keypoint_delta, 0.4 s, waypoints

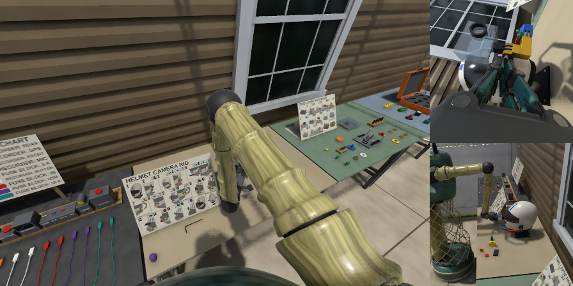R 158 701 637, 37 -15 92, -6 98 18, 5. Base. Head -15 40. Camera 1684, 0 64 76, 100 0 0

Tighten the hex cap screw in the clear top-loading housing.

R499490496498511505500542499 B500500500
